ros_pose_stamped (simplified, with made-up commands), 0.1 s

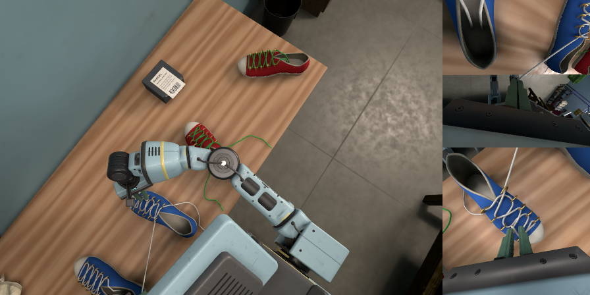R 579 -43 88, -35 25 -90, 45 89 7, 11. L 368 190 146, -17 -45 -88, 9 -89 44, 1. Base. Camera 350 -181 1175, 10 -16 -98, -80 -60 1
right_pose: {position: {x: 0.5786, y: -0.0430, z: 0.0880}, orientation: {x: -0.219, y: -0.950, z: -0.085, w: 0.204}}
right_gripper: {position: 0.0115}
left_pose: {position: {x: 0.3677, y: 0.1898, z: 0.1465}, orientation: {x: 0.968, y: 0.023, z: -0.093, w: 0.231}}
left_gripper: {position: 0.0010}
base: {forward: 0.0000, left: 0.0000, turn_left: 0.000}

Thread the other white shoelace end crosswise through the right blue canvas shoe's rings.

right_pose: {position: {x: 0.5692, y: -0.0496, z: 0.0907}, orientation: {x: -0.289, y: -0.925, z: -0.101, w: 0.224}}
left_pose: {position: {x: 0.3673, y: 0.1898, z: 0.1464}, orientation: {x: 0.968, y: 0.023, z: -0.093, w: 0.230}}
left_gripper: {position: 0.0000}
base: {forward: 0.0000, left: 0.0001, turn_left: 0.000}
